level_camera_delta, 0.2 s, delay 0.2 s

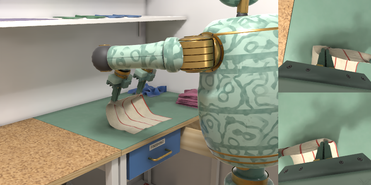R 2 388 1593, -28 93 24, 65 0 76, 2. L -110 390 1458, -27 93 24, 66 0 75, 2. Base. Camera 1312, 0 24 97, 100 0 0

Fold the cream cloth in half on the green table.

R511502494502500502502 L511501494502499503502 B500500500
